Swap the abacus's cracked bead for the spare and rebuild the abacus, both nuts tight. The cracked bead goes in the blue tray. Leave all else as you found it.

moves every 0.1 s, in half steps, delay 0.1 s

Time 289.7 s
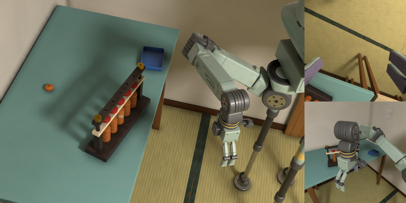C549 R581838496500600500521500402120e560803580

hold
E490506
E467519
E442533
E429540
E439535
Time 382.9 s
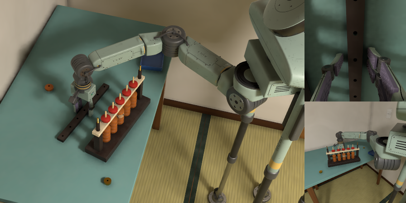C549 R456885571500600500412500547049e540817605

R500498500
R500488500
R500472500
R502448500
R507424496
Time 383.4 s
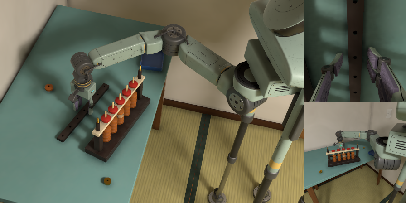C549 R456879571500600500412500547049e540814605

R519408492
R528404486
R533406483
R537404482
R539406482
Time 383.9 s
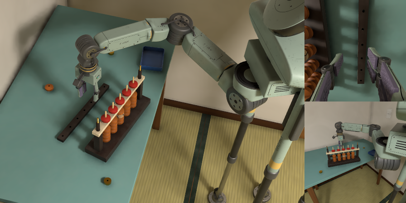C549 R463854568499600500412499547049e545801607

R541404482
R541406480
R545410479
R558426472
R571446465
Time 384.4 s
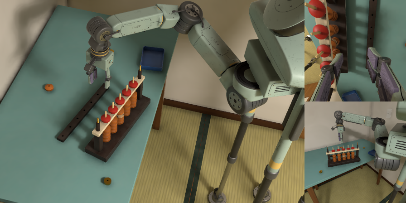C549 R476830562499600500412499547049e552788608

R576474464
R573498465
R552514475
R528518486
R509514496498500498500
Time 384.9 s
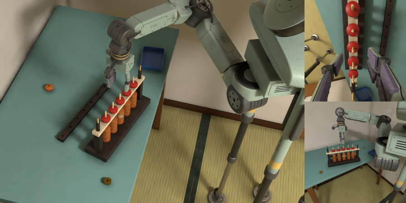C549 R492828554499600501412499547049e559786612

hold
hold
hold
R500508498
R500520498
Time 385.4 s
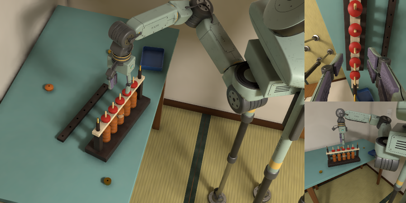C549 R492830554500600500412500547049e559786612

R500538500
R500552500
R500558500
R500556500
R500540500
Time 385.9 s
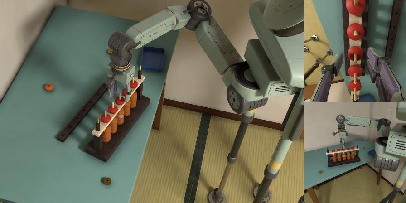C549 R492842554500600500412500547049e558791614

R500524500
R500510500
hold
hold
R500500500500500500481
hold
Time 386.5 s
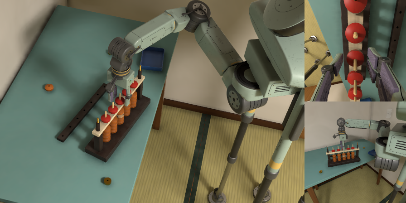C549 R492846554500600500412500547049e558794615

hold
hold
hold
hold
R500498500
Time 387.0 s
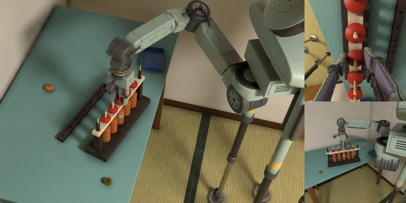C549 R492846554500600500412500547034e558794615

R500488500500500500496
R500472500
R500448500
R500426500
R501420494
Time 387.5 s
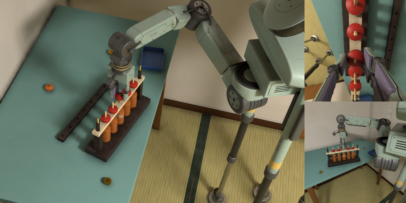C549 R492836554500600500412500547034e559789614

R502430481
R505458456
R511482431
R512496410
R513504402
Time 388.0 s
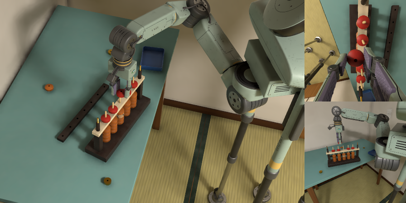C549 R494825540500600500412500547033e553782606

R513522403
R512542410
R512564426e457522470
R509582441e452558483
R507592454e455570489
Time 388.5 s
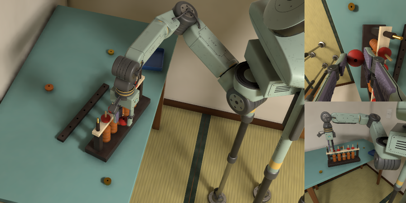C549 R497839518500600500412500547033e540786596

R506596458
R506596460
R507592462
R505594464
R505596464
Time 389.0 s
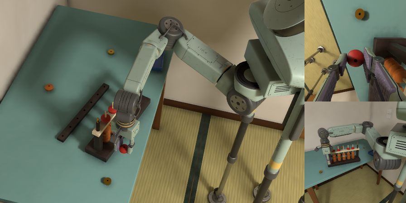C549 R499865507500600500412500547033e531799591

R503590475
R502580487
R501560496
R500536500
R500516502
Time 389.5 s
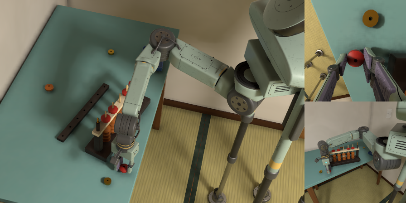C549 R499884503500600500412500547033e527808588

hold
hold
R500500500500500500512
hold
hold
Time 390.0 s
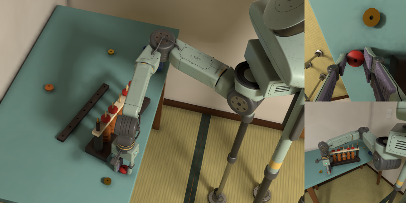C549 R499884503500600500412500547039e528808588

hold
R500498500
R500488500
R500472500
R498446502
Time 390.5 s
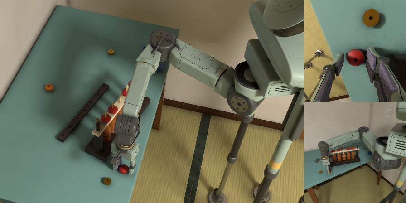C549 R499881503500600500412500547046e528807588

R499426506
R498414519
R496404531
R493404538
R493406538e527466521
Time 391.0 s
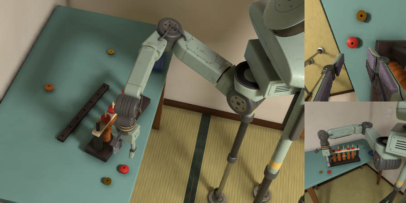C549 R498858509499600500412500547046e534795593

R494406540
R494406542
R493410546
R492416551
R489430567
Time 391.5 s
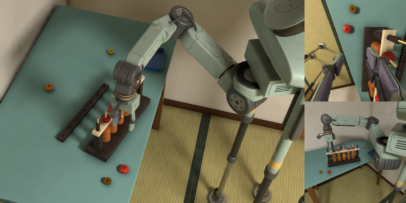C549 R497833521499600499412500547046e542786599

R488452584
R485476597
R484492601
R486504593
R488508582
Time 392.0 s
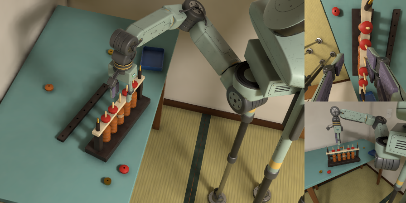C549 R493826546500600499412500547046e554788610

R493514555
R496518531
R498512511
hold
R500500500
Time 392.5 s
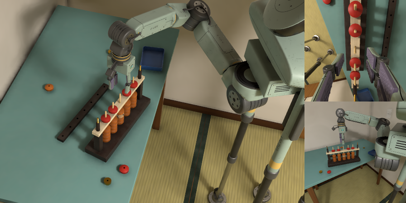C549 R492829554500600500412500547046e557790613

hold
R500502500
R500512500
R500524500
R500546500
R500564500
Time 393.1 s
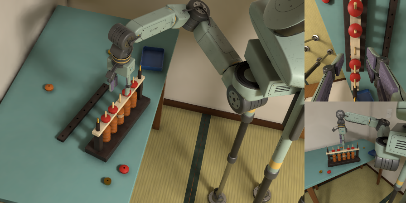C549 R492835554500600500412500547045e557793614

R500574500
R500570500
R500552500
R500532500
R502514500
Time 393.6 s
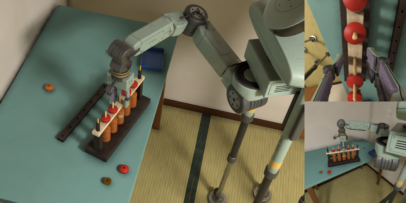C549 R492850554500600500412500547046e557800616

hold
R500500500
hold
R498500500500500498469
hold
hold
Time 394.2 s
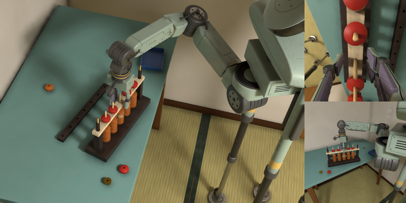C549 R492851554501600500412501547044e557801616

hold
hold
hold
hold
hold
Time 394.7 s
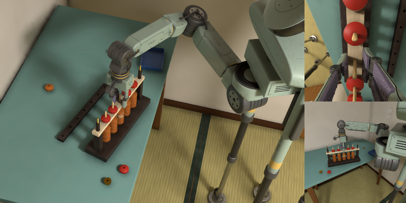C549 R492851554501600500412501547028e557801616

hold
R500494500
R500484500
R500466500
R502450500
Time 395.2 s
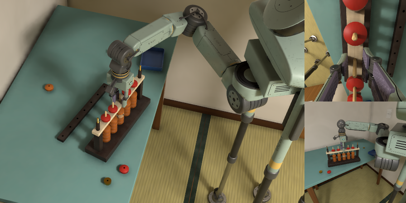C549 R492848554501600500412501547027e557799616

R500440500
R500436500
R500432500
R498434500
R495444503
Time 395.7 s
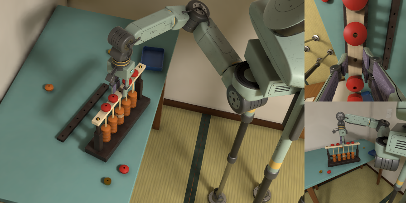C549 R492832554501600500412501547027e557791613

R487456507
R476474511
R464488515
R453502520
R447514523
